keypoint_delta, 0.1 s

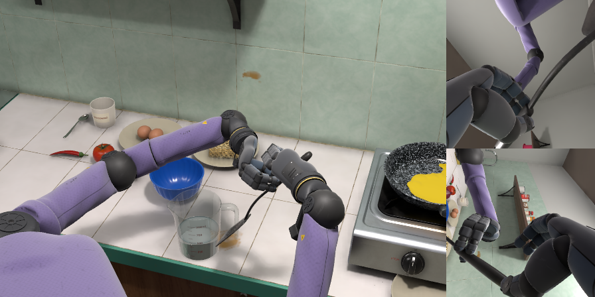R 111 805 1078, 24 47 85, -74 -48 47, 46, tips 17 9 106, 26 71 107, 7 71 107. L 85 889 1137, 81 23 -55, 49 27 83, 11, tips 17 -26 105, 26 -53 106, 7 -53 106. Camera 1181, -2 57 82, 100 3 0

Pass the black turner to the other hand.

R514520515482487516498489501t500509499i500494499m500497499 L501500500494498492505504510t503467483i500525485m500513493
